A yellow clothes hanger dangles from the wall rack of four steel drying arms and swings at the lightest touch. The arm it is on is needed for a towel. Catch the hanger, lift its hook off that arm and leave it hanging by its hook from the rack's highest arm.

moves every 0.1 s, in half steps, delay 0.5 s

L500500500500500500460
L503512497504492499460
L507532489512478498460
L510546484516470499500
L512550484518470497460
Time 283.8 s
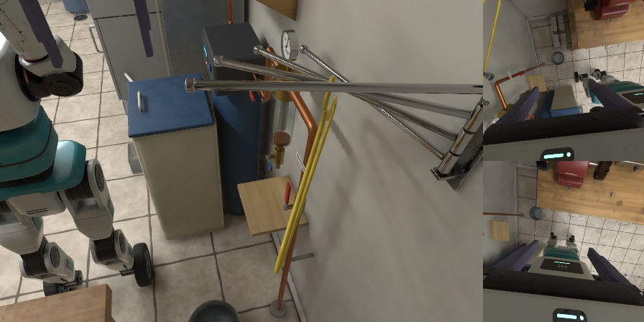C547 R354575353500600500403500477128e293544380 L447576372500600500403500477128e388544402

L512550486520470496460e501522454
L512550486519468494460e507524454
L516552485519468494460e509528452
L518552482519470492460e509532452
L518554482519472492477e510534451
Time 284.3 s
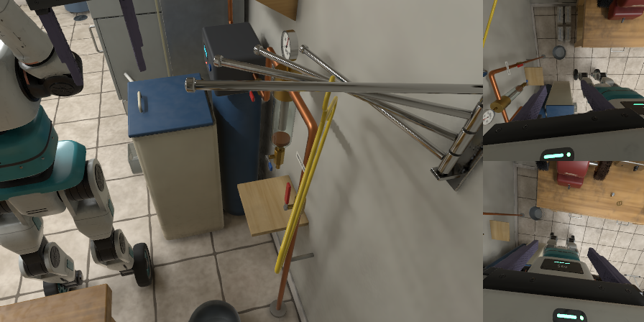C547 R354575353500600500403500477128e293544380 L449583369500600509408503462088e388547396

L518554484520472490500e510538451
L520554484521472487500e513540452
L523554480521474485500
L526554482520476482500
L528556483519478480500
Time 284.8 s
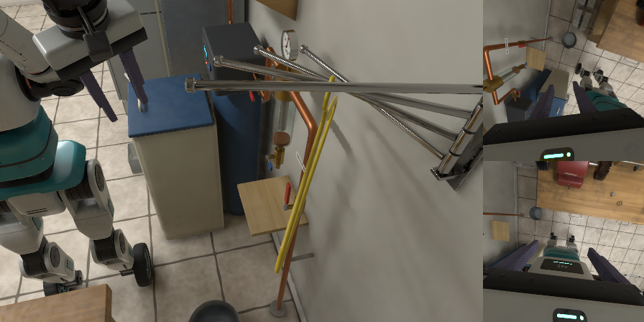C547 R354575353500600500403500477128e293544380 L453597365500596527423517439048e389554383

L532554482518480478500e512564450
L536552481520482475500e511590440
L538548480519488471500e506610438
L539544482518492470500e505618446
L539536484516496468500e508620458
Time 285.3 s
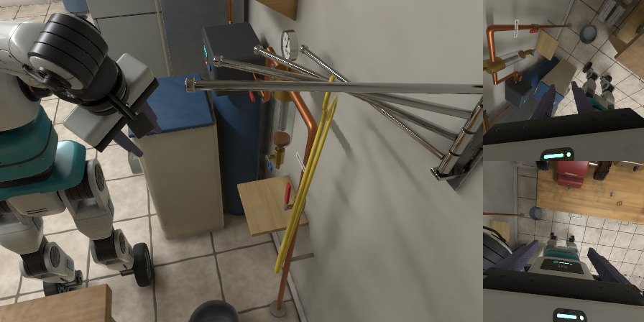C547 R354575353500600500403500477128e293544380 L459612361504589546444540427042e393566369

L542532486516498468500e514616471
L542526487515502466500e515608481
L542520487515506466500e514606492
L540514488513508467500e517604501
L540510488513508467500e526598509
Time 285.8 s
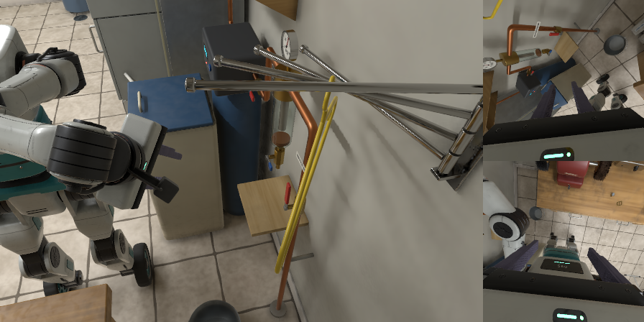C547 R354575353500600500403500477128e293544380 L469625356518576562467564431042e396591355

L541506490511510467500e529590514
L540504488511514467500e533590521
L540498486513516467500e539584526
L540496486514516469500e548576534
L540494486514518471500e544566535
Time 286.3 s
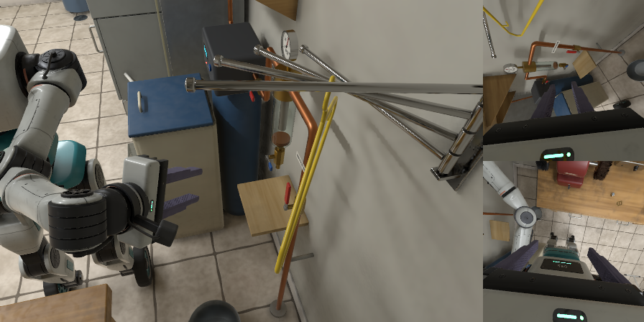C547 R354575353500600500403500477128e294545380 L480631352542558570488580441042e400621350

L539492484515520475500e531556533
L538488480516522476500e519548530
L537486478518524478500
L535486479520526484500
L533488478523526487500
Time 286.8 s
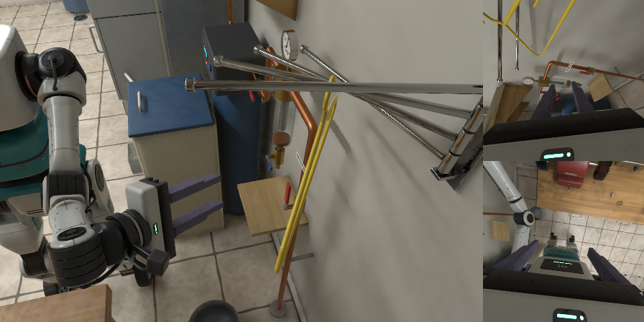C547 R354575353500600500403500477128e293544380 L491631349565533568506588452042e411644357

L529488477524526491500
L526490476526526496500
L524490476527526500500
L522492477528524502500
L518494476526522505500
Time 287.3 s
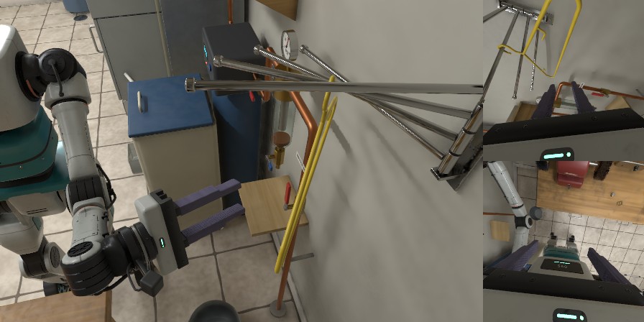C547 R354575353500600500403500477128e294544380 L501628343583508555514593465042e416657365

L516494476527522507500
L511496482521516506500
hold
hold
L500502500500500500500
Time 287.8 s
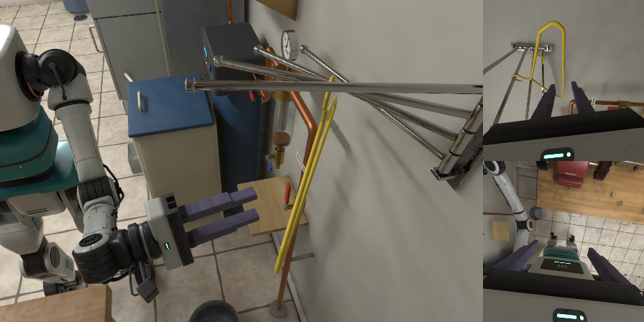C547 R354575353500600500403500477128e293544380 L508625337594496534509599487042e417666371

hold
L505500503500502500494
L521500506500506500500e515510516
L539500513502512499500
L563500517502518499500
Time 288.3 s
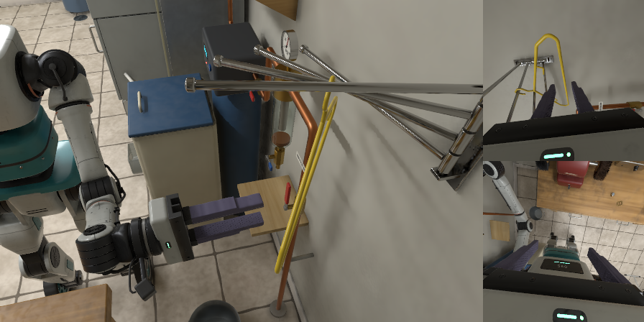C547 R354575353500600500403500477128e293544380 L510625334597496525505600498042e417668373

L578500516502522499500
L579498514502518499500
L570498510500512500500e540494522
L554498505
L537498504
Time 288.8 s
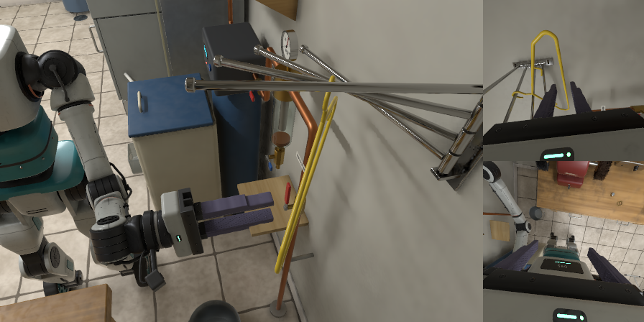C547 R354575353500600500403500477128e294544380 L516625335598496519504600498036e420670376

L517498501
hold
L500500500
L500500500500500500464
hold
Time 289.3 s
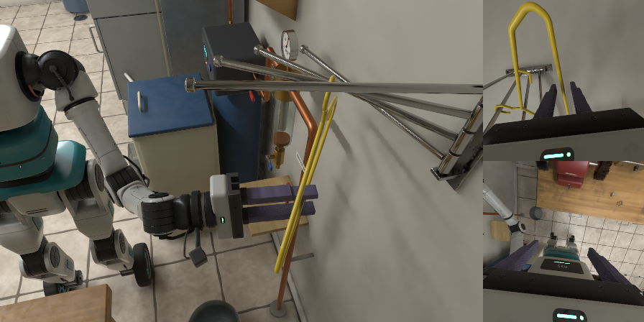C547 R354575353500600500403500477128e293544380 L534625338600496508504600498036e429670383

hold
hold
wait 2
L500498500
L499484498
L499474498
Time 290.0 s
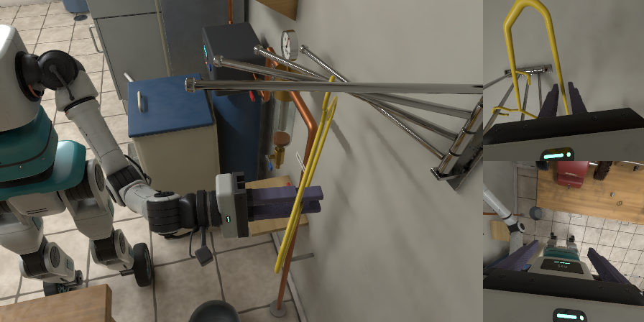C547 R354575353500600500403500477128e293544380 L536624339600496508504600498014e430669383

L498480501
hold
L500500500
hold
hold
L498500501
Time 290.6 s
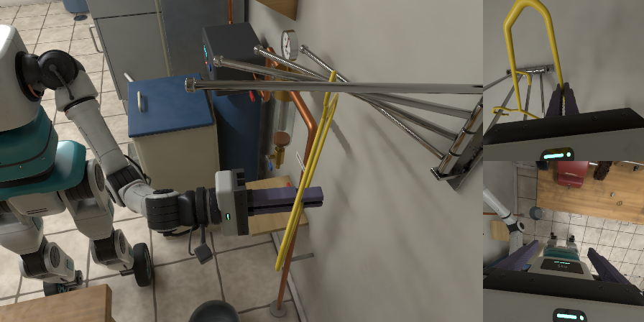C547 R354575353500600500403500477128e293544380 L536622338600496508504600498006e430668381

L483500507
L463500515
L438498525e472532517
L420498532
L411500537
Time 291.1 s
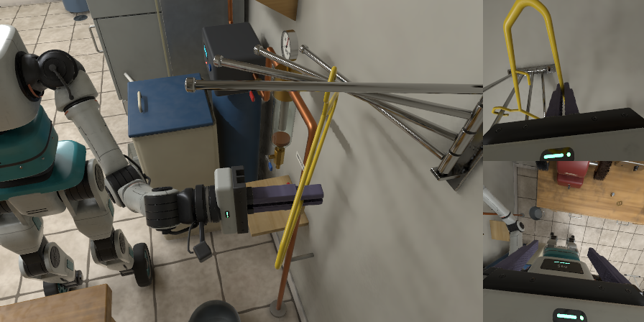C547 R354575353500600500403500477128e293544380 L535621338600496508504600498006e430667381

L407500538
L407500538e453536524
L411500537
L420500534
L429500527
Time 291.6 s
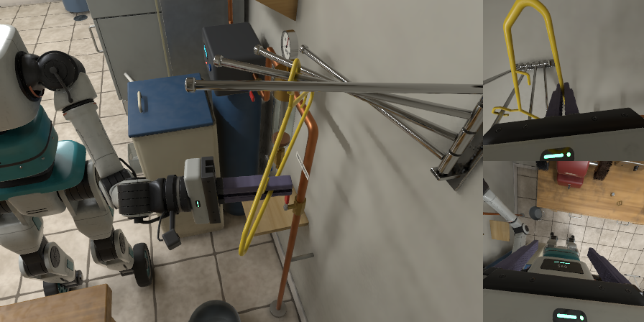C547 R354575353500600500403500477128e294544380 L520620344600496507504600498006e424674384

L439494506501492498500
L447488482501484498500
L459480452500478500500
L470474428500478500500e499442421
L480472420500478500500e508430421
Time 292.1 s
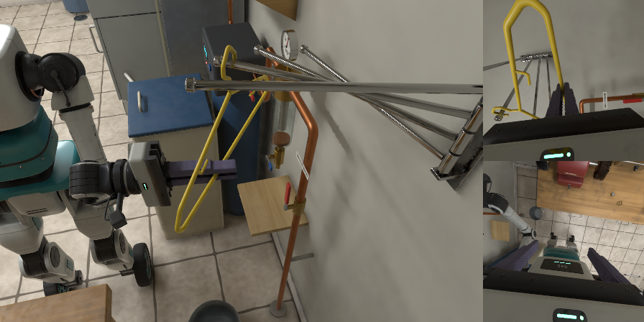C547 R354575353500600500403500477128e294544380 L497621354600496507504600498006e411683390

L489474422500478500500e507424425
L496476432500482500500e508428437
L504480443500488500500
L512486457501490502500
L517490468501492502500
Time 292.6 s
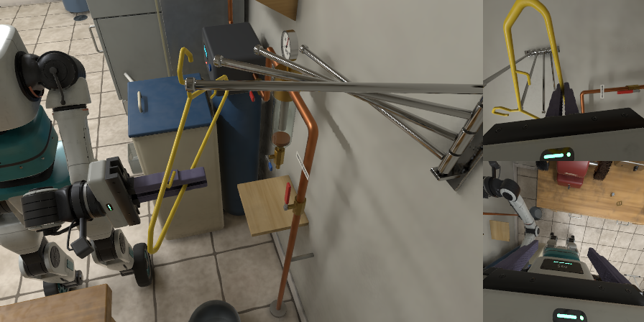C547 R353575353500600500403500477128e293544380 L485616343597495524505600500006e405676378

L525494478500496500500
L534498488500498500500
L540500494
L543500498
L549500498
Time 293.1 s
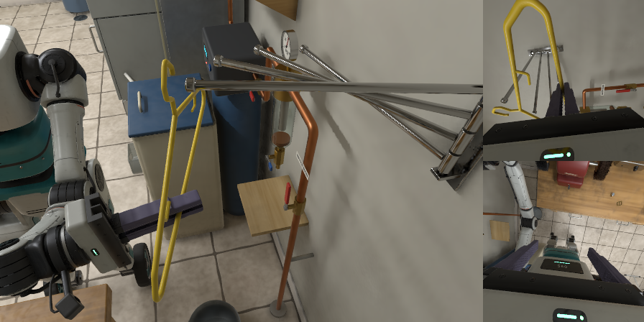C547 R354575353500600500403500477128e294544380 L486611328592495539505600500006e408657362

L558500497
L566500497500500500500
L566500497
L558506497
L544512499
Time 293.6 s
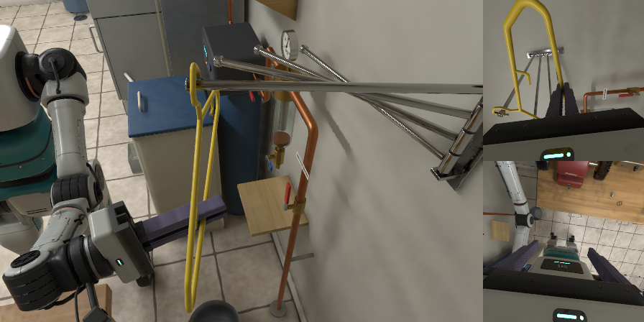C547 R354575353500600500403500477128e294544380 L496610325591495541505600500006e413650360

L525514499
L510516499
L502512499
hold
L500500500
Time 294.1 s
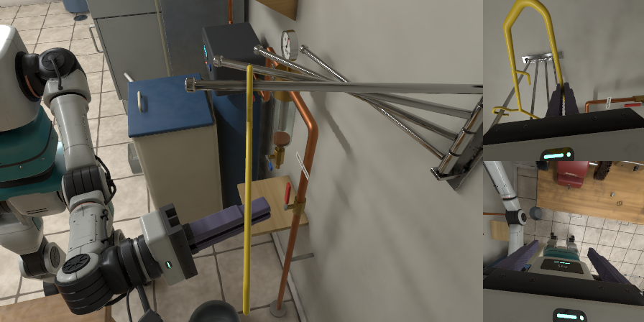C547 R354575353500600500403500477128e294544380 L512611325591495541505600500006e421643360

L500500500
L500500500500500500528
hold
hold
hold
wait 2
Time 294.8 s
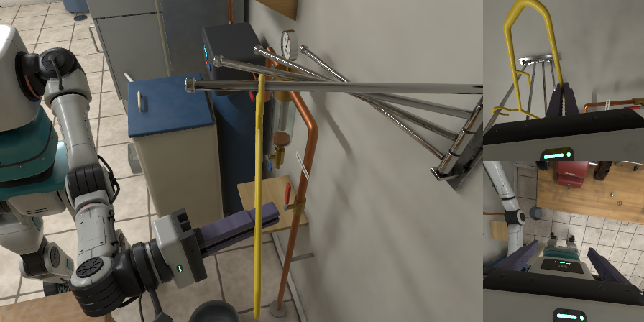C547 R354575353500600500403500477128e294544380 L514614325591495541505600500006e422644360

L496500499
L478502490
L456502480500500500540
L435502471500500500540
L421504467500500500540
L417504468500500500540e465496487
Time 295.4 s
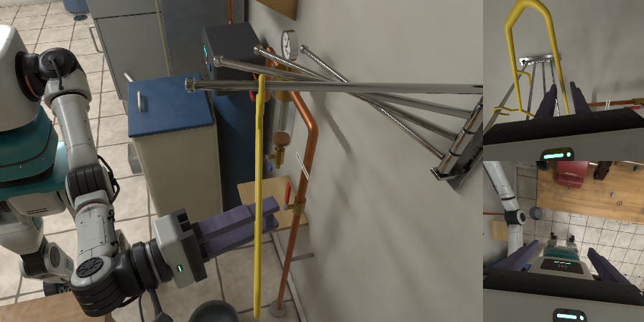C547 R354575353500600500403500477128e294544380 L514614325591495541505600500034e422644360

L421502473500500500540
L434502482500498500540
L448502488500498500540
L471502494500500500520
hold
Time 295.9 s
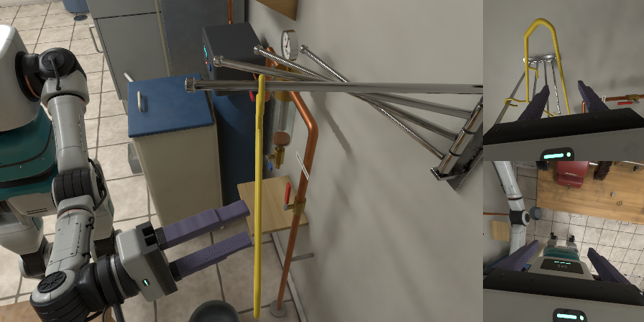C547 R354575353500600500403500477128e294544380 L501614319591495541505600500074e415644358

hold
hold
hold
hold
hold
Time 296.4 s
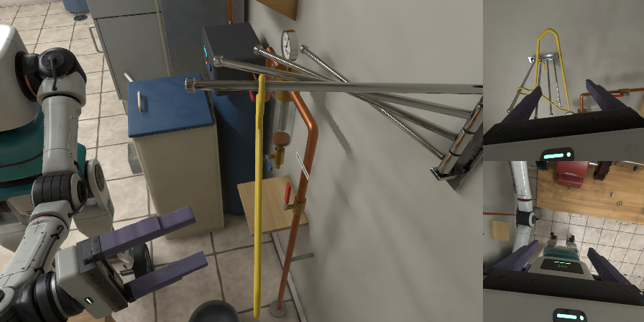C547 R353575353500600500403500477128e294544380 L485615314591495541505600500114e408643356

hold
hold
hold
hold
hold
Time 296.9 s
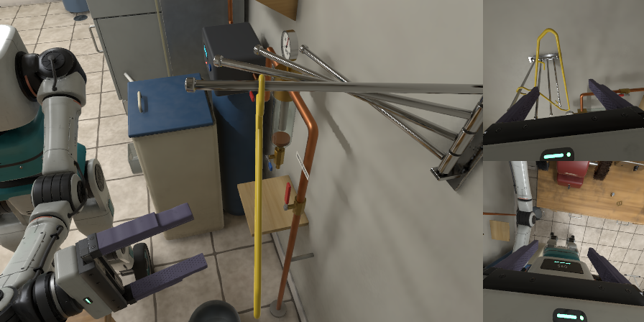C547 R353575353500600500403500477128e294544380 L485615314591495541505600500128e408643356

hold
hold
hold
hold
hold
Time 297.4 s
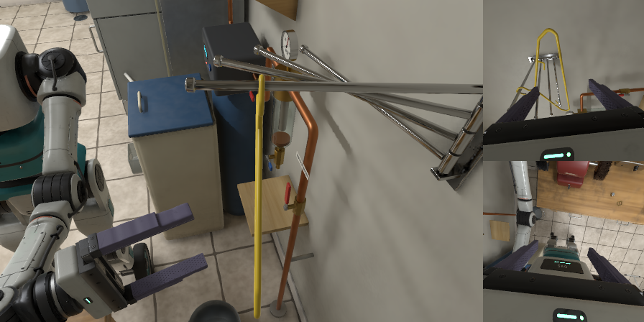C547 R353575353500600500403500477128e293544380 L486615314591495541505600500128e408643356

done
